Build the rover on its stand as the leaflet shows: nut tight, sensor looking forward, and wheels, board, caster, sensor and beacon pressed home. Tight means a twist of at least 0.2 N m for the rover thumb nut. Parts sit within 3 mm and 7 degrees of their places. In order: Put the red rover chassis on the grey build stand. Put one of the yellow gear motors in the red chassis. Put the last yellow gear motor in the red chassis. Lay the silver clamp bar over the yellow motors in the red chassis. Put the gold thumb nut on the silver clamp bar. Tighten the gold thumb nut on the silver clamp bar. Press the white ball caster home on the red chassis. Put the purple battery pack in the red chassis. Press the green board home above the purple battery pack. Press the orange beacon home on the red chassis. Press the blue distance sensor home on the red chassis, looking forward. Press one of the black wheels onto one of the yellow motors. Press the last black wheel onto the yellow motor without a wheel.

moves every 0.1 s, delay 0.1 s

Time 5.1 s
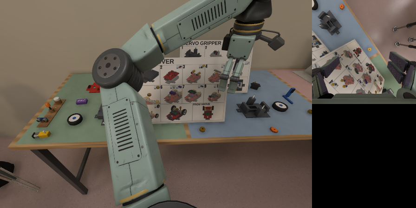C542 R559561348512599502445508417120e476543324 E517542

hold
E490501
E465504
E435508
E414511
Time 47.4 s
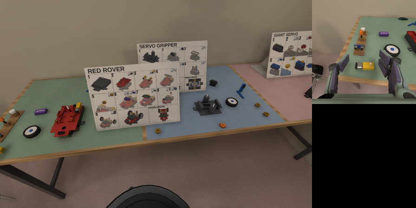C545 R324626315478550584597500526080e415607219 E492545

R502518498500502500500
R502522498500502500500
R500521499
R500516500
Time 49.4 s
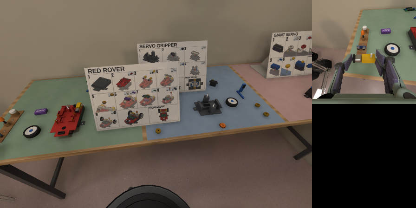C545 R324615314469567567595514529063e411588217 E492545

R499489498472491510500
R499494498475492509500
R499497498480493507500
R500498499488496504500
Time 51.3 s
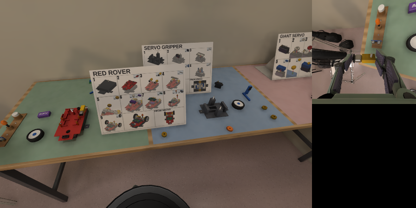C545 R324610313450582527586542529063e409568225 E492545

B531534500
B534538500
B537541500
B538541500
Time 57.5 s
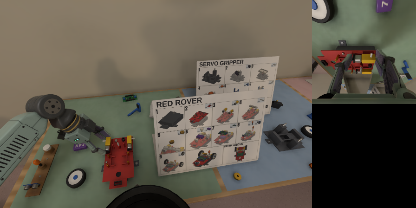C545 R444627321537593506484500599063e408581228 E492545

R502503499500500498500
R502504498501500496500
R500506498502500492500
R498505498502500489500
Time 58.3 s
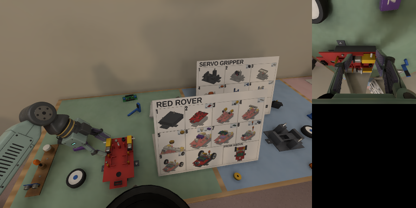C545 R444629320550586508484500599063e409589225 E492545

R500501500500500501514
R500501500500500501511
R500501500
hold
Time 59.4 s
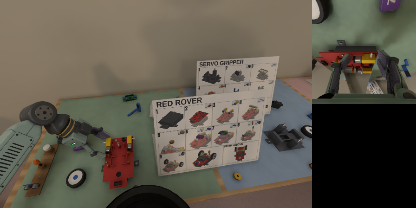C545 R444626320548587508485499599074e408585226 E492545

R514479521513512523500e495475518
R518484528515515528500
R518489531515516527500
R520491535516519527500
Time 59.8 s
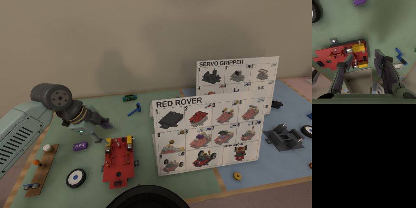C545 R450617330519596519507480598048e406573237 E492545

R521493537515521526500
R525494542513523524500
R530494546511526521500
R534496548508528517500
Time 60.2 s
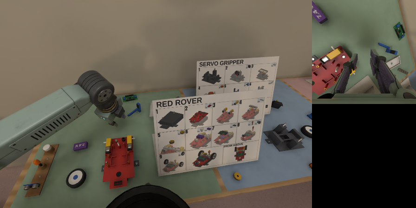C545 R460614347492593537547471583035e408562258 E492545

R537497550505530515500
R540499549503532513500
R544500547502534512500
R544501541501534512500
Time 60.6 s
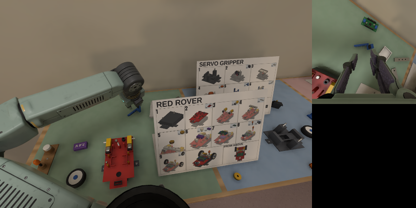C545 R477613368492588546584481550035e415558283 E492545

R545502537501534512500
R546505534500535512500
R543507529499534512500
R541508524495534511500
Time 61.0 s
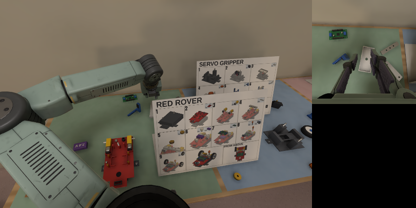C545 R496614384500588548600499502035e426558301 E492545

R539510521491532510500
R536513519487531509500
R534515518483531509500
R530518518481529509500
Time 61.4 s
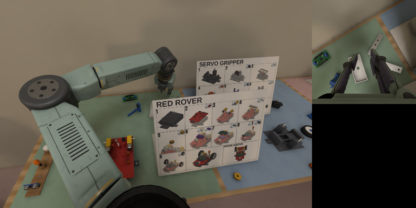C545 R513619393506595531589509455035e442560318 E492545

R528521517480526509500
R522526513484521507500
R515527509489514505500
R506518505495507503500
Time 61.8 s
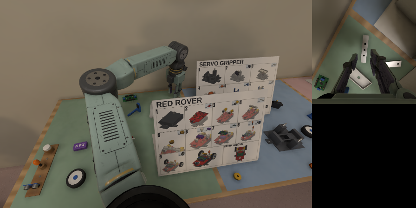C545 R523629399502600503566501425035e463567331 E492545

hold
hold
hold
hold
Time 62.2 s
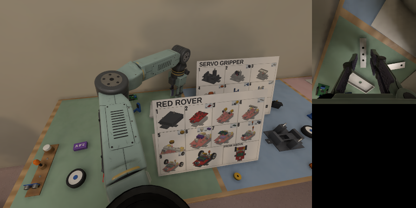C545 R525632400500600500563500423035e465568332 E492545

hold
R500499501
hold
R500500501
hold
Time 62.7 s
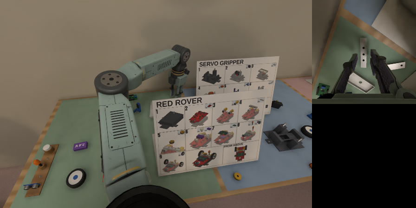C545 R524631401500600501563501423035e465568332 E492545

hold
hold
R498510499
R496520498
R496521499
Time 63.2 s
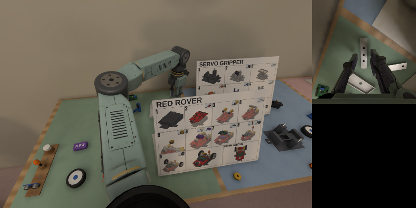C545 R524636400500600501564501423035e464569332 E492545

R498514499499501500500
R500506499
R501501500500500500500
R500500500
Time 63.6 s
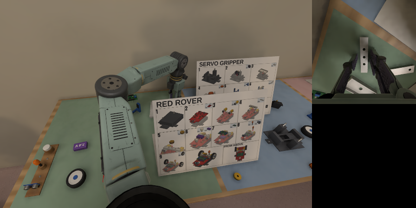C545 R523639400500600500563500422035e464571332 E492545

R500500500500500500474
hold
hold
hold
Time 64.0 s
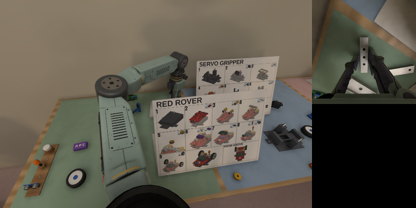C545 R523639400500600500563500422020e464571332 E492545

hold
hold
hold
hold
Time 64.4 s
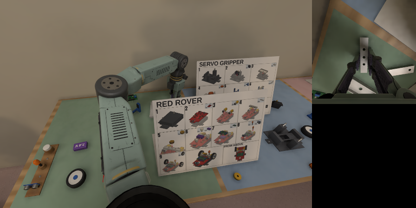C545 R523639400500600500563500422020e464571332 E492545

R500497500
R500486500
R500471500
R500457500501500500500
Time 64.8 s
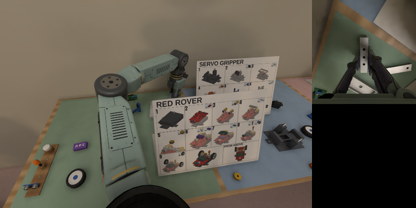C545 R523633400500600500563500422019e464568332 E492545

R500450500502500500500
R500448500502500499500
R500447501504500499500
R500447501507500499500
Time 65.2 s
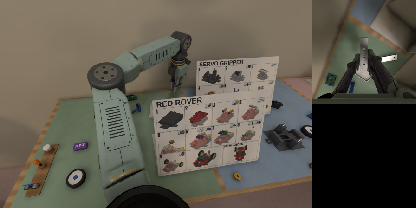C545 R523611400501600505563503422019e463557329 E492545

R501450501511500498500
R500464501514500497500
R500477502515500497500
R500490501510500498500
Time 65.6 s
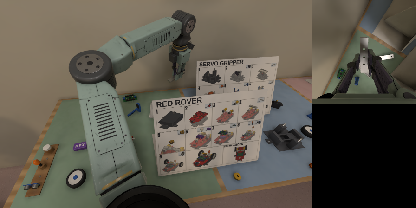C545 R523595401504597524563516424019e457549324 E492545

hold
hold
hold
hold
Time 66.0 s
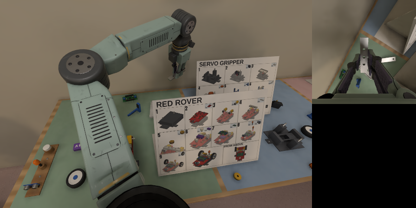C545 R523594401505596527563518425019e456548323 E492545

hold
R500501499
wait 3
B496501500
B485503500
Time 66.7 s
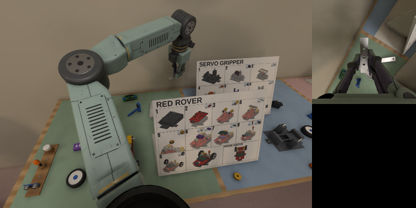C545 R523594400505596526563518425019e455548322 E492545

B470506500
B456509501
B447510501
B447511501
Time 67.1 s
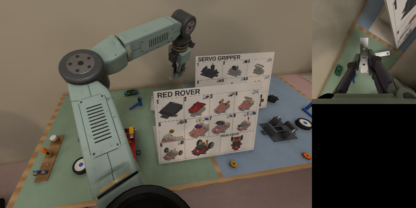C545 R523594400505596527563518425019e456548323 E492545

B452510500
B461508500
B475505500
B490502500
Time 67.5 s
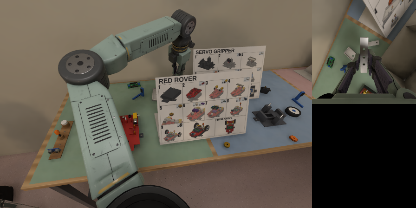C545 R523594401505596527563518425019e455548323 E492545

hold
hold
hold
hold
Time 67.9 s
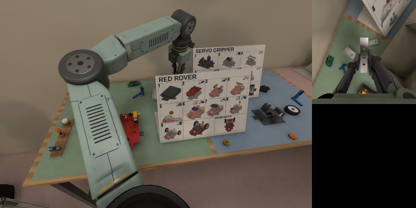C545 R523594400505596527563518425019e455548323 E492545

hold
R499498500
R497489498502501500500
R491481496504502500500e488500493
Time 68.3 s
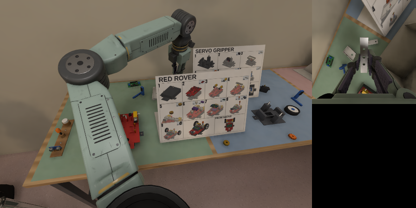C545 R523592400505596528563518425019e455547322 E492545

R476477494511505502500e470504483
R460478493517509503500e454502469
R449484491517511506500e451499462
R445492488511510510500e458500462
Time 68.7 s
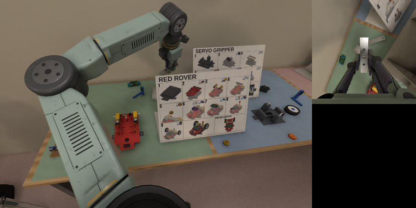C545 R508584397504588546553537424019e439548310 E492545

R445501482505509511500
R449506475500508511500
R454510468497508510500
R458513462495507509500
